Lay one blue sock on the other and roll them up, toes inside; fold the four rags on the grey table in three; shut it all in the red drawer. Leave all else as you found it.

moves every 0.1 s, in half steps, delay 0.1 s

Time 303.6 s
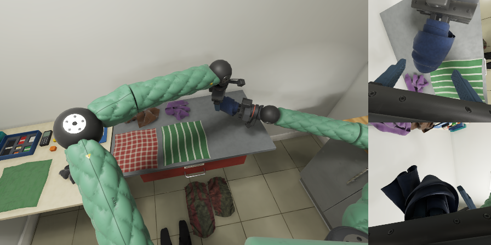C549 R539666422406495533467494406004e705673351 L534658419511594532469534411094e426594328

L503538512
L502536511
L501520504
hold
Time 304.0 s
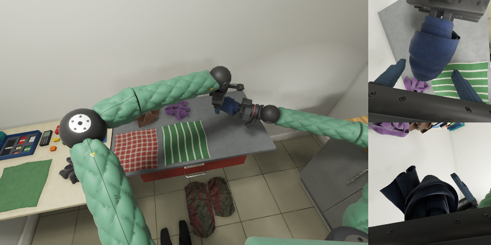C549 R539666422406495533467492406004e705672351 L535666422511594532469534411094e426597331

hold
hold
hold
hold
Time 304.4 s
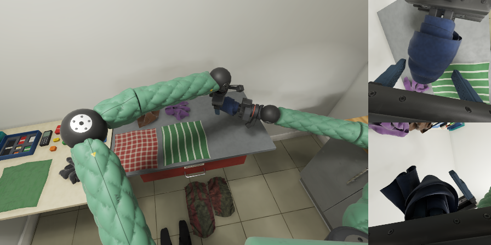C549 R539666422406495533467492406004e705672351 L535667422511594532469534411094e426598331

hold
L499496498
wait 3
L501506502500500500497
L502512506500500500496
L502516506e513516516
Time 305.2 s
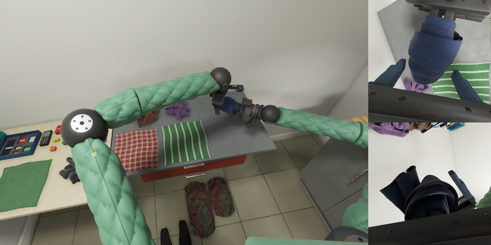C549 R539666422406495533467492406004e705672351 L535667423511594532469534411091e427598332

L502514506e513516516
L502514506e512518518
L502514506e512520518
Le510518515
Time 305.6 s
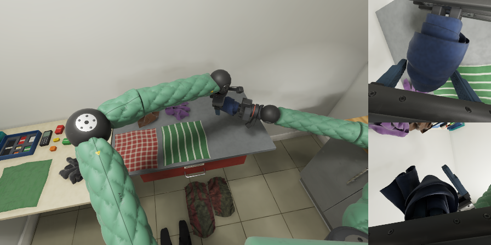C549 R539666422406495533467492406004e705672351 L536671425511594532469534411090e428600333

L500502500499500498497
L499496498499500498497
hold
hold
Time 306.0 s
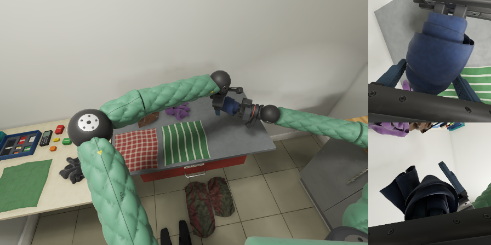C549 R539666422406495533467492406004e705672351 L536673426512594532469534411090e428601334

hold
hold
L498498497500500500460
L498498497500500500460
L498496497502500499490
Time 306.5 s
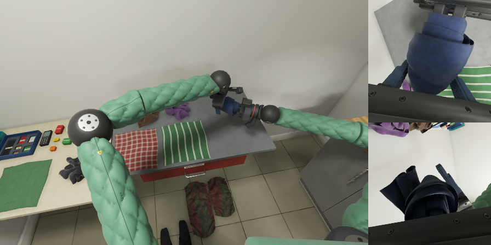C549 R539666422406495533467492406004e705672351 L536673426512594532469534411066e428601334

L499496498502500499490
L499496498500500500490
L501496497500500500490
L501496497500500500490
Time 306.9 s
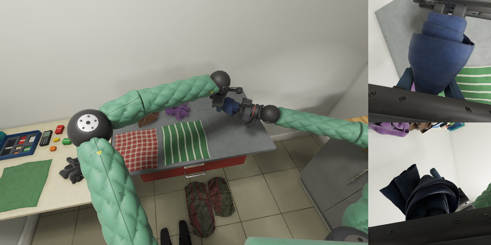C549 R539666422406495533467492406004e705672351 L536673426512594532469534411039e428601334

R496498493500500500500 L501496497500500500490
L499496498500500500490
R495498496 L499496498500500500490
L501496497502500499490
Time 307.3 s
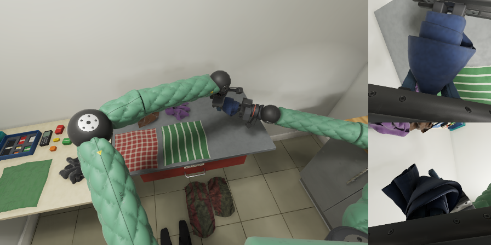C549 R539666422406495534466493406004e705673350 L536673426512594532469534411037e428601334

L501496497502500499490
L501496497500500500490
L501496497500500500490
L503496498500500500490
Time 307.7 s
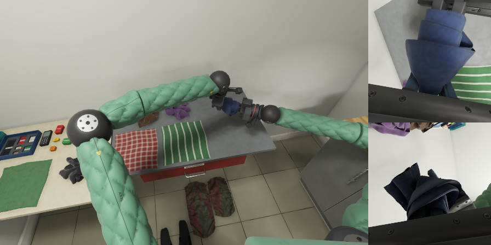C549 R539666422406495534466493406004e705673350 L536673426512594532469534411029e428601334

L503494498502500499490
L503494498502500499490
L503494498500500500490
L506494498500500500491
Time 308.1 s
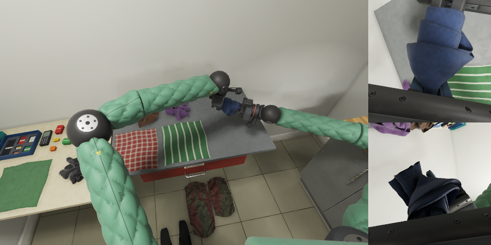C549 R540666422406495534466493406004e705673350 L535673426511594532468534411019e428601334

L506496498502500499491
L505496497502498499492
L505496497502498499492
L505494497501500497493
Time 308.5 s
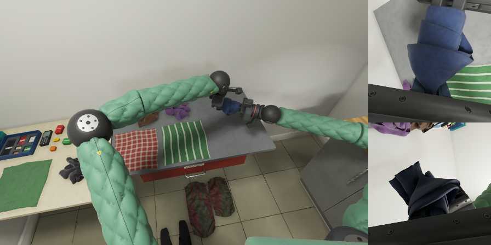C549 R540666422406495534466493406004e705673350 L535673426511594532468534411015e428601334

L506496498501500497493
L506496498
hold
hold
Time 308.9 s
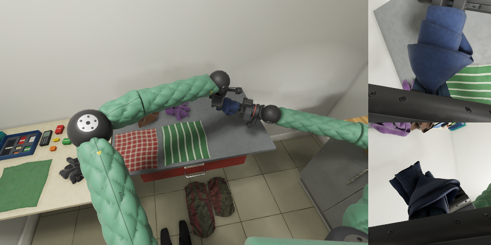C549 R540666422406495534466493406004e705673350 L535673426511594531468533411014e428601334

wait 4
R486500493498498501510
R486500493498498501508 L506494498
R484500491
R484500491 L506494498503498498494
L506494498503498498494
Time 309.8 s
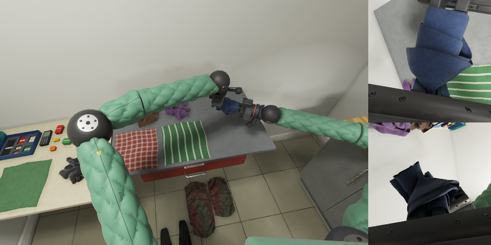C549 R540666422406495534466493406010e705673350 L535673426511594532468534411013e428601334

L504492499502500499494
hold
L503494501
R489502491 L498494501
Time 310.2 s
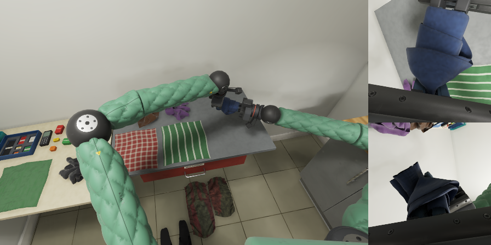C549 R539666422406495534466493406010e705674350 L535673426511594532468534412012e427601334

R491500489 L495494503
R494500487 L491494504
R497500488 L489492505
R499502488 L487494506
